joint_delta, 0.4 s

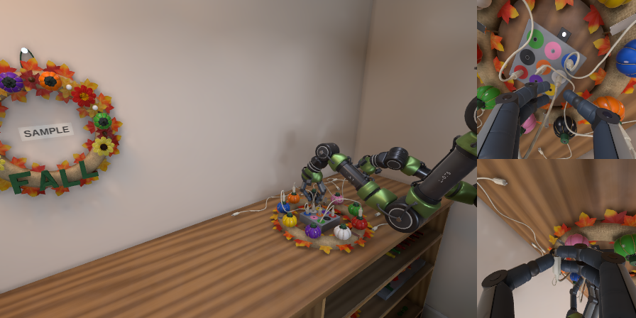R joints -33 4 114 -36 -59 -116, 575 35 132, 50 32 -81, -85 38 -37, 4, tips 0 -11 128, 12 9 130, -12 11 130. L joints 4 18 103 -10 -88 -157, 593 261 101, -7 -12 -99, 88 46 -12, 20, tips 0 19 146, 12 -18 147, -12 -18 146. Torso joints 612. Base. Camera -89 1071 630, 81 -50 -31, -53 -85 -3

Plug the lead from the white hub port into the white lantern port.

R500500500500500500496t500509495i500494497m500491495 L497491483484521531499t500500500i500500500m500500500 B500500500
